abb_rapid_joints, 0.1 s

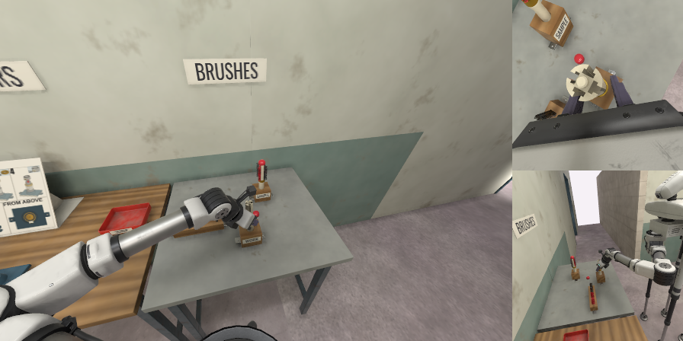R joints -70 92 90 136 99 55 -18, 651 -89 121, 35 -44 -82, -79 -62 0, 46. Torso joints 621. Base. Camera 255 -20 629, 79 -19 -59, -23 -97 0
MoveAbsJ [-70.0,92.3,90.2,136.3,98.6,55.1,-17.7], vmax, fine, tool0;
g_MoveTo 45.7;
Set_torso [621.4];
Set_base [0.0,0.0,0.0];

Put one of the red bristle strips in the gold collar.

MoveAbsJ [-69.9,92.5,89.7,136.3,98.1,55.3,-17.7], vmax, fine, tool0;
